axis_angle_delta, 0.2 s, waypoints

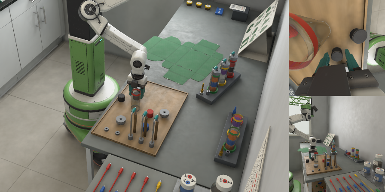R 379 -297 840, 0 0 -100, -100 0 0, 52. Base. Camera 933 -1699 2121, -26 71 -65, 92 38 6

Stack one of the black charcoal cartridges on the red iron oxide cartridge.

position: 0.0 0.0 0.0; gripper: 3.0
base: 0.0 0.0 0.0
